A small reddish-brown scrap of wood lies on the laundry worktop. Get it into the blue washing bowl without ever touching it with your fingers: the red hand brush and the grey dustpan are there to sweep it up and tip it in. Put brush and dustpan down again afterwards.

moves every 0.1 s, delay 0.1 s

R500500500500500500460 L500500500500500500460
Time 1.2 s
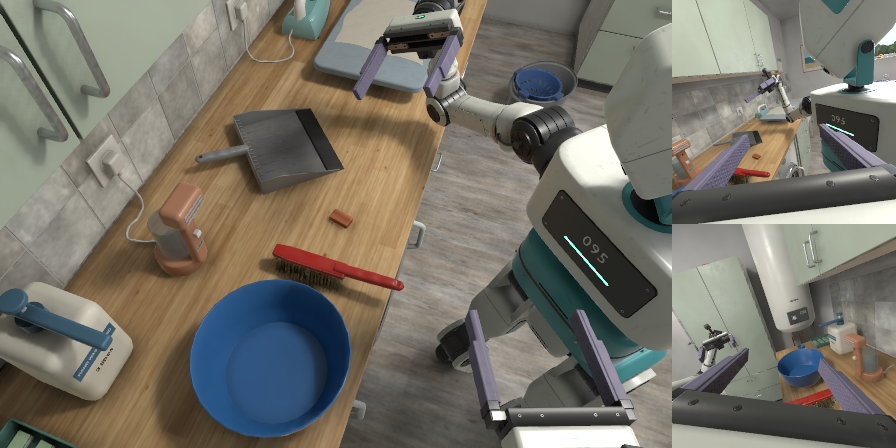C555 R524636408458517411421542545128e568698473 L562645313498515599600503502128e612693241

R494504504500500501460 L498501503499498500460
R485511511501501502460 L494503508496494500460
R475518519502502502500 L490506514494490499500
R467524524503504503460 L487508519492487499460
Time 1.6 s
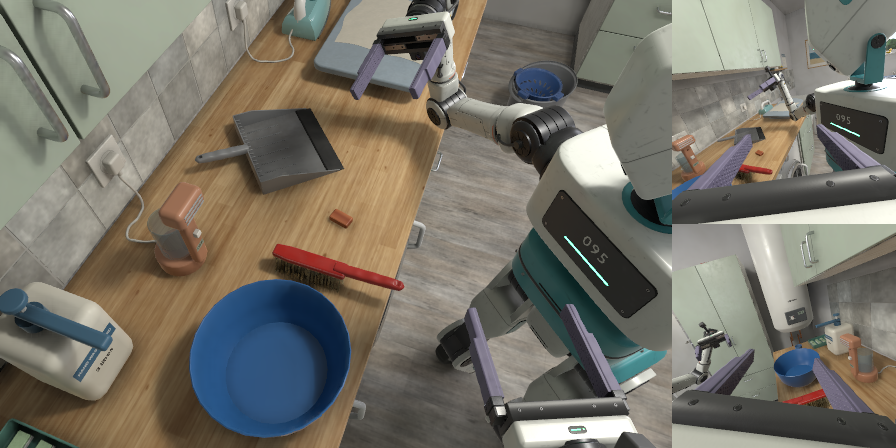C555 R520639412457517411421540546097e569700472 L560646315492518598600503508108e612692240

R462527526504505504474 L484511522491486498465
R460529527505505503500 L483512522492485498500
R458529527506506503500 L483514522492484498500
R458529526507507503500 L483516522492483497500
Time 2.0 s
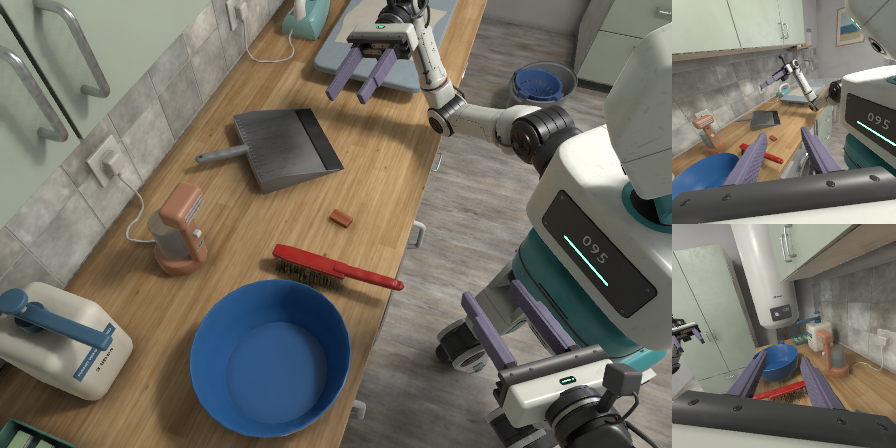C555 R503651423451520415422534553062e570704470 L554651325472531591596502529062e613688238

R458529525507507502500 L482518523493483496500
R457529524508508502500 L481521523493483496500
R457530524509509501500 L480523524493483496500
R457530523509510500500 L480524524494483495500
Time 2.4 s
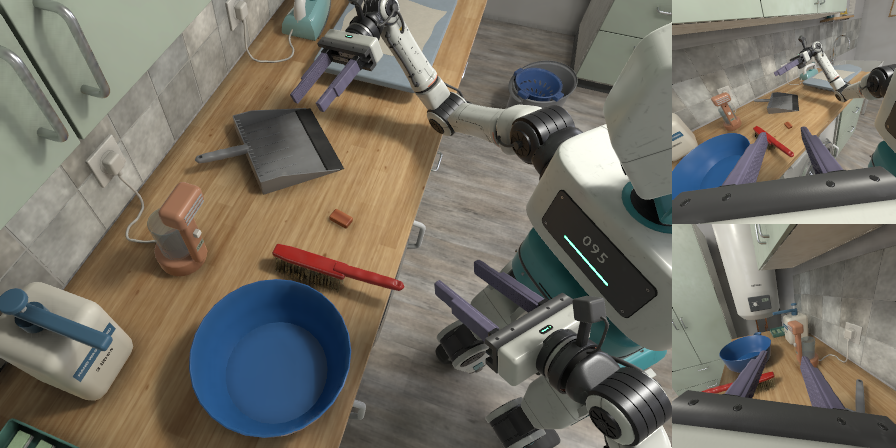C555 R484664434442527423427524564062e570703470 L545660335452543576585502552062e610682237

R456530522510510499500 L480525524495483495500
R456530522511510499500 L480527524495482495500
R456531521511511498500 L479530524495482495500
R456532519511512496500 L479533525496482495500
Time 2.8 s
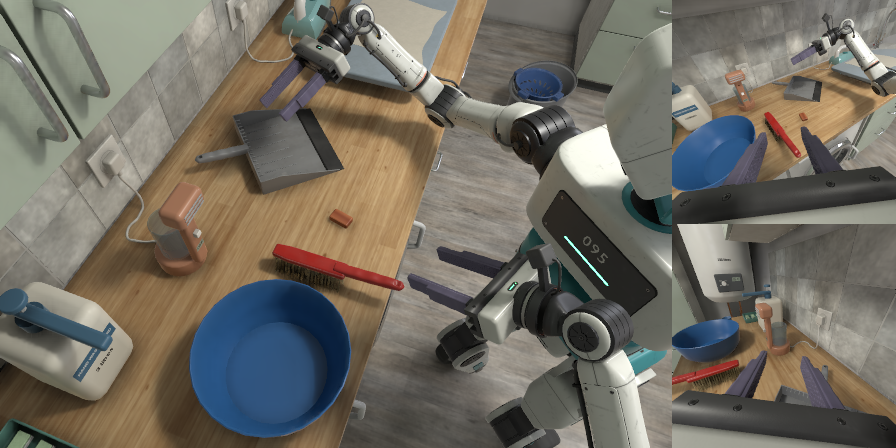C555 R465678443433539437437515576062e568699472 L536671346438553558569501573062e598676244

R456532517512512495500 L478536524497482495500
R456532516512512494500 L478538524497482495500
R460532513510512494500 L479538522497484495500
R466530510509511494500 L481537520498487496500
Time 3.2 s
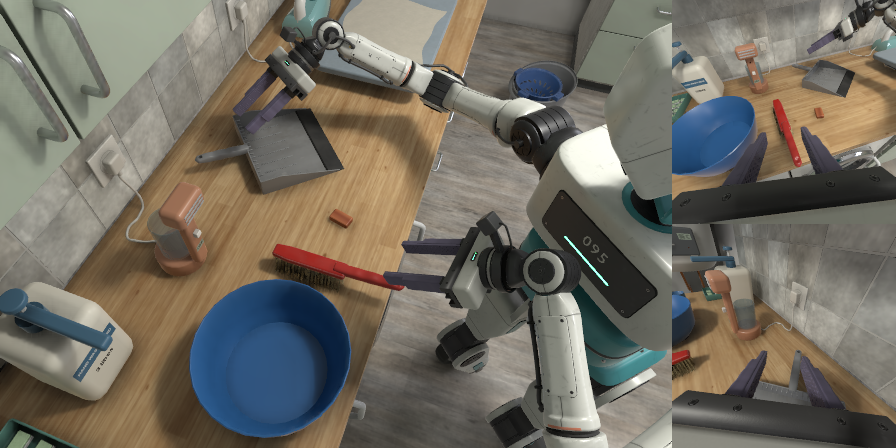C555 R446693450428554457451505587062e563690474 L527687357430561538548500588062e584675261

R473527506507509495500 L484534515499490497500
R480522504504506497500 L488527510500494498500
R488515501502503499500 L493519505500497499500
R494506499 L497509502
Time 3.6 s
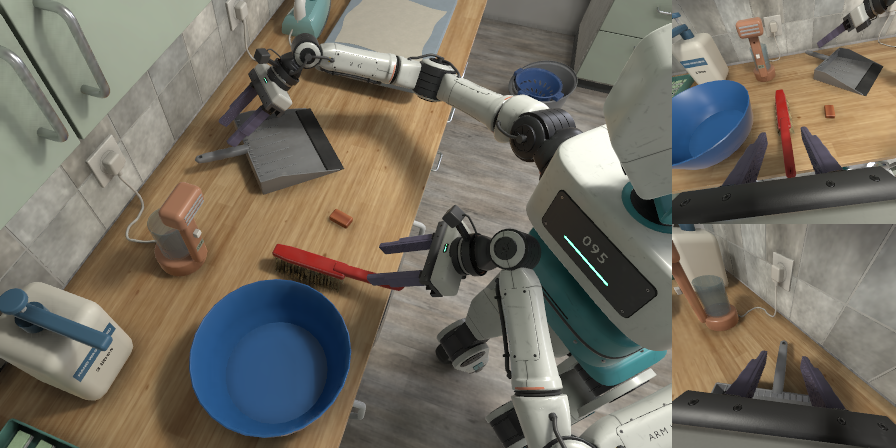C555 R436705453428563470461500592062e557681474 L521701363428564527536500593062e579680273

hold
hold
L501500500
R498503499 L499504500
R495511498 L496512501
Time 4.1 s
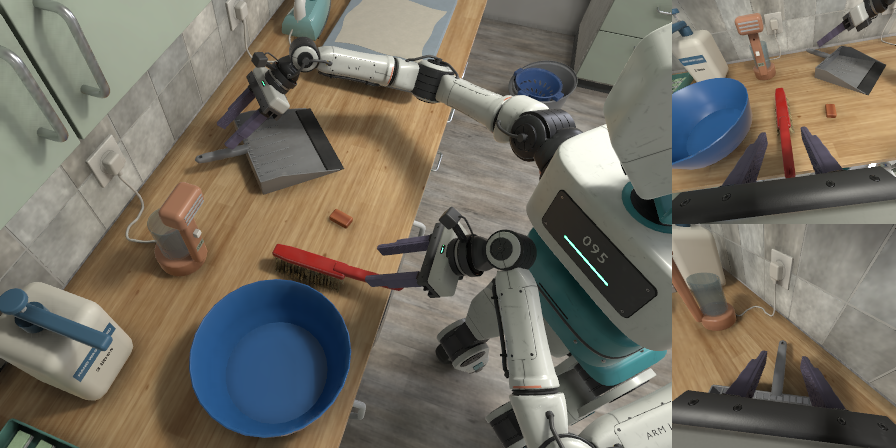C555 R435706453428563470462499592062e556682473 L520702363428564527535500594062e579681274

R491520497 L493520503500499500500
R488524496 L491524504
R488525496 L491525504
R489524496 L491525503
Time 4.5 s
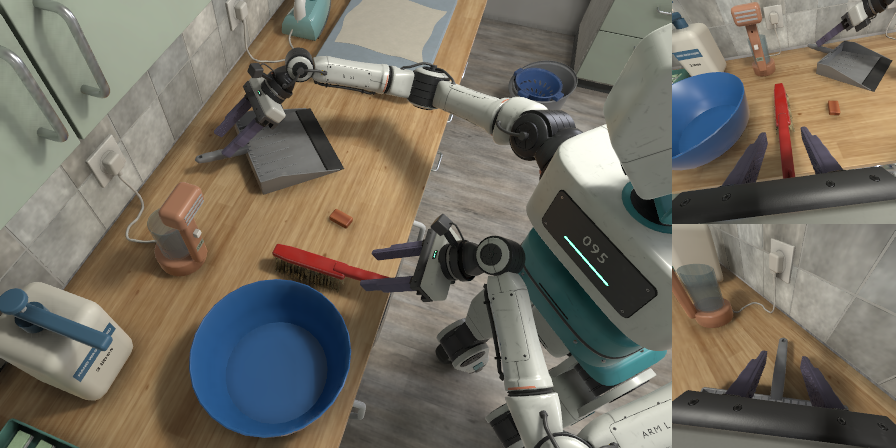C555 R431713451428563470461500592062e554685470 L517709364428564526534500594062e579684275

R490522496500500500500 L491522503
R492517497 L493517503
R495511498 L496511502
R498505499 L498505500
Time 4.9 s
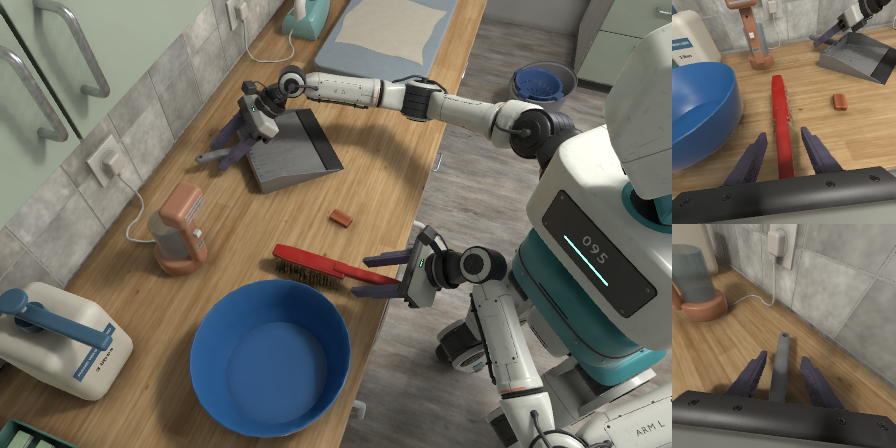C555 R427722450428563470461500592062e550690465 L514719366428564526534500594062e581689276

hold
hold
hold
R500499500500500500460 L500500500500500500460
R500500500500500500460 L500500500500500500460
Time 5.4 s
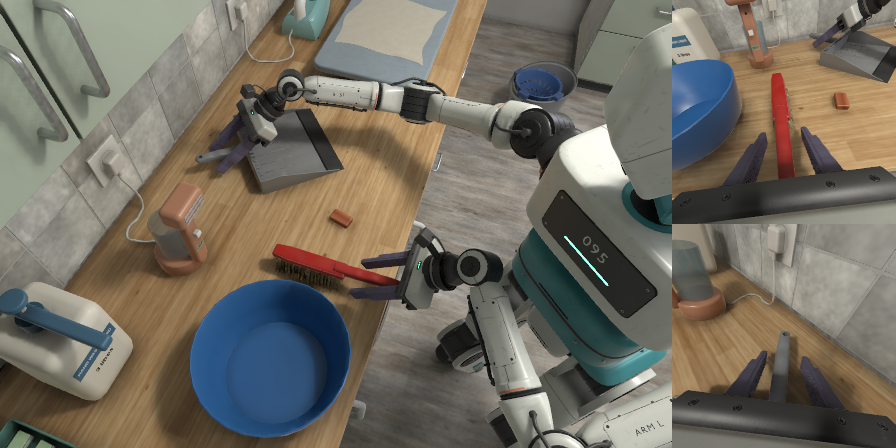C555 R426724449428563470461500592062e549690464 L513720366428564526534500594062e581690276

R500500500500500500460 L500500500500500500460
R500500500500500500460 L500500500500500500460
R500500500500500500474 L500500500500500500465
hold
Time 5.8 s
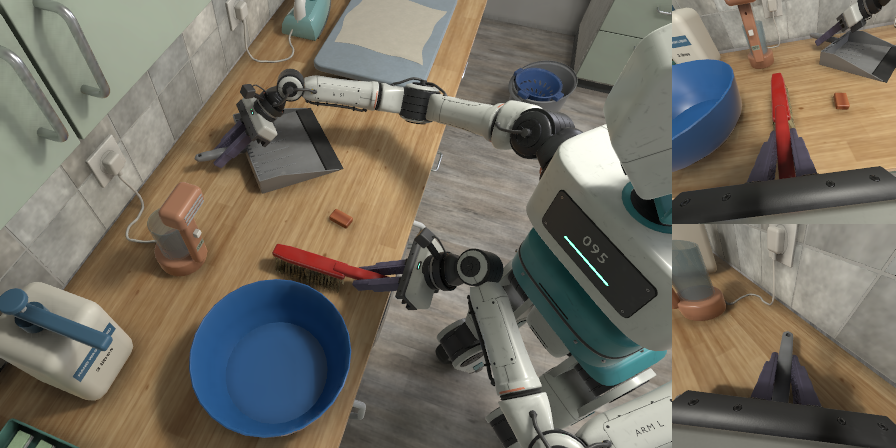C555 R426724449428563470462499592022e549690464 L513720366428564526534500594022e581690276

hold
hold
R500495499 L501494501
R499485497 L502482501500502500500
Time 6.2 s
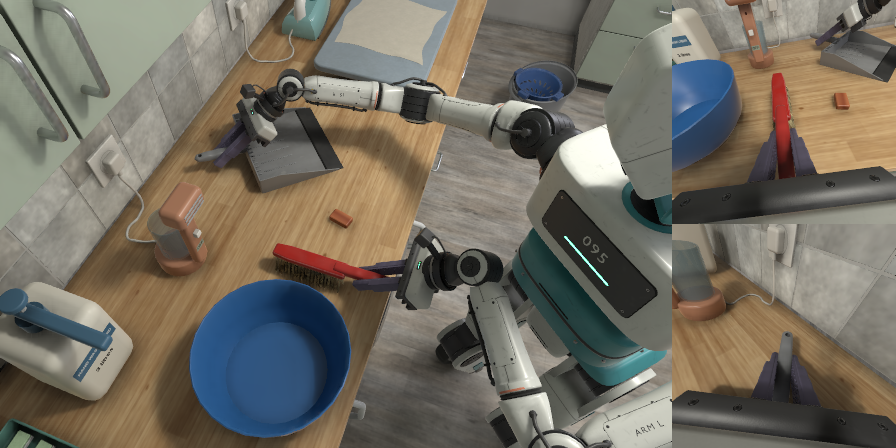C555 R426724449428563470462500592022e549690464 L513720366428564526534500594022e581690276

R497474492500502499500 L505469503500506501500
R494468483500504499500 L512460505501511502500
R491471475500505500500 L518460507501515502500
R491479472500506500500 L521469508500518501500
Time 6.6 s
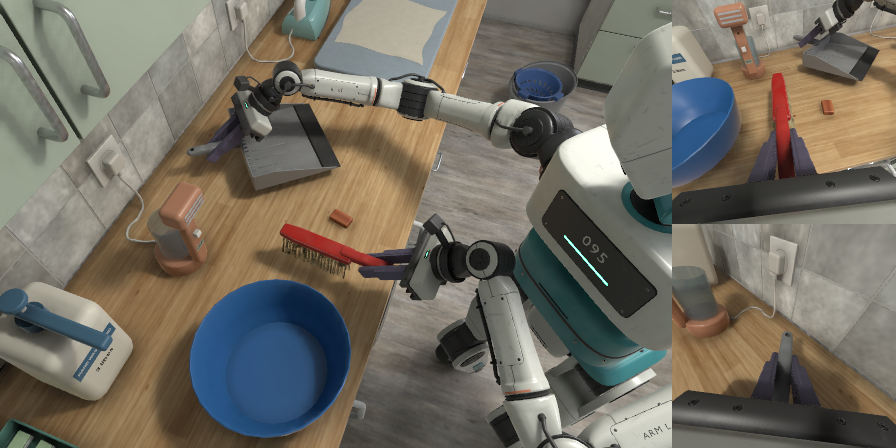C555 R424713444426562473465500594022e548687464 L517707368432564535546500589022e580684274

R492486471500507500500 L522479509500519501500
R493490472500507500500 L522487509501519501500
R494494472500506500500 L523493508501518501500
R495497473500506500500 L523498507501518501500
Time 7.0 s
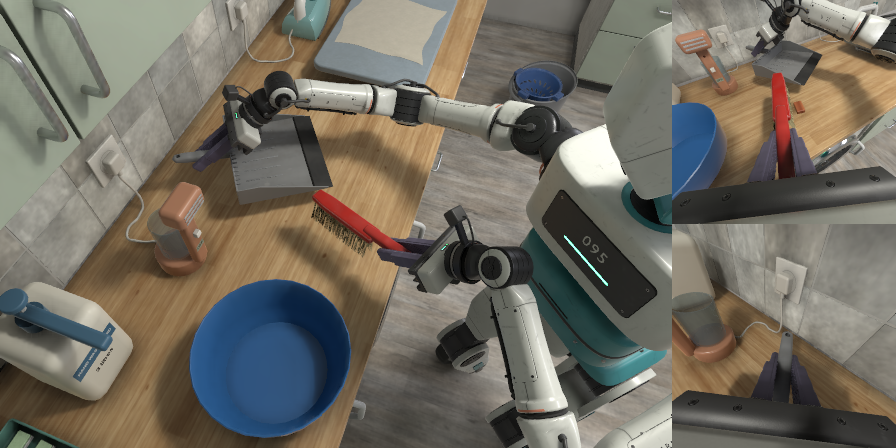C555 R420707432423561481475500597022e543687460 L527699371445564553570500572022e581679267

R497499473500507500500e492510483 L524504507501519500500
R498501473500507500500 L524508507501519500500
R499505474500507500500 L524512506500518501500
R501508476500507500500 L524517505500517501500
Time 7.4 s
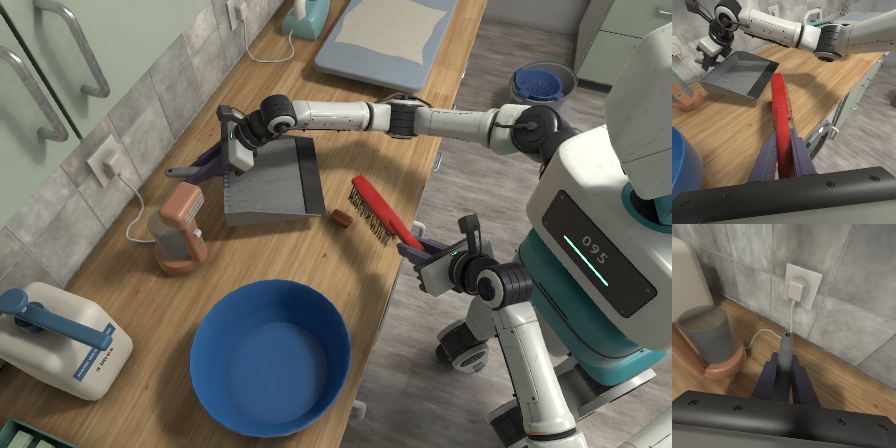C555 R419708420421560489486500599022e539691453 L538701375463564567588500548022e585680262

R502511480500506500500 L521520504501515500500
R502515486500504499500 L515519503501511500500
R502514492500502499500 L508514502500506500500
R502507497500501499500 L504506501
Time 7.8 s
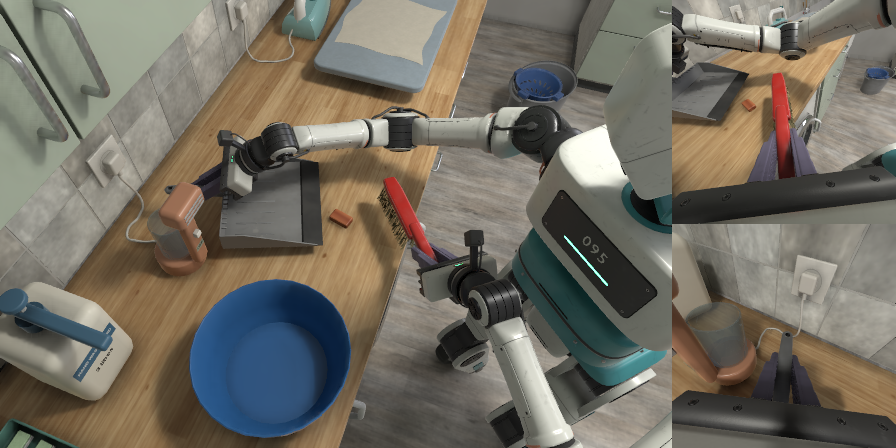C555 R419713412420559495494500600022e538695447 L545709376477564573595500530022e588685259

hold
L501499500502500501500
hold
L500499500501500500500
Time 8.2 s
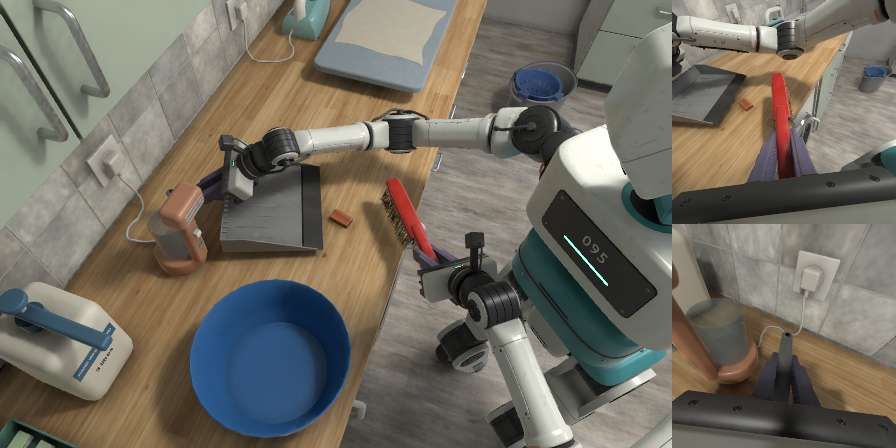C555 R419714411420559495494500600022e538696446 L546710376478564574596500529022e588686259

hold
hold
R501509500
R503517500
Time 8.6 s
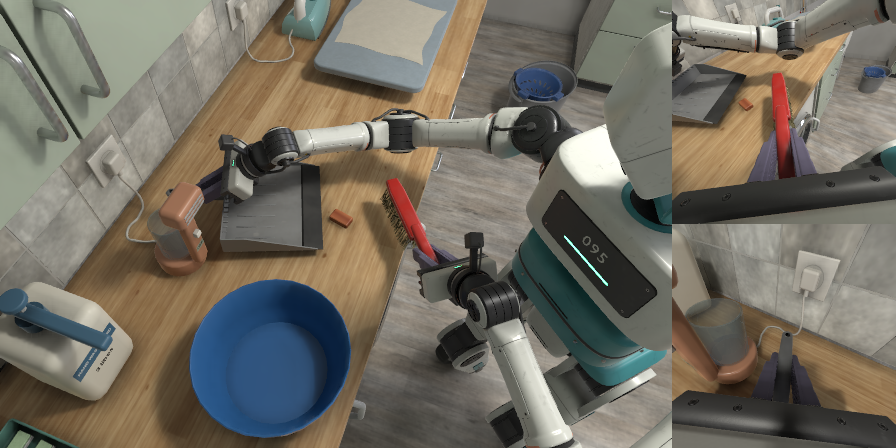C555 R419714412419559495494500600022e538696447 L546710376478564574596500529022e588686259

R509516502
R517509506
R525503510
R529501510 L500500501
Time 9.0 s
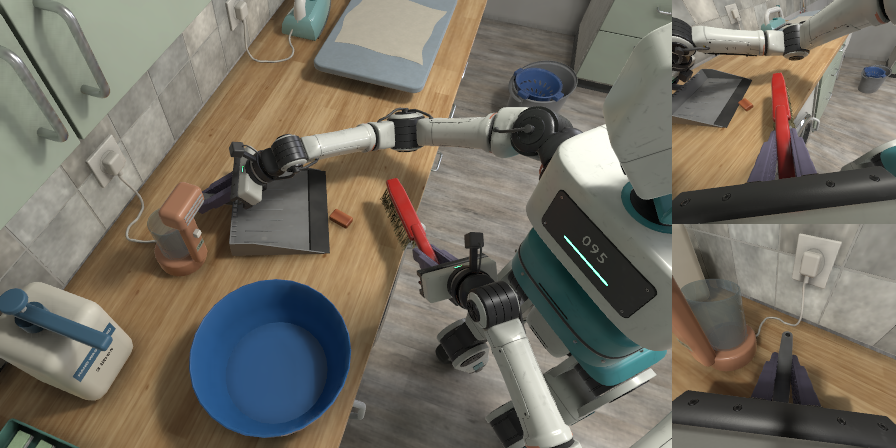C555 R424720413419559496495500600022e542699450 L546710376478564574596500529022e588686259

R528500504500498499500 L499500505
R524500497500495498500 L498499510
R520500491500493498500 L497499520
R517500487500491499500 L495500528
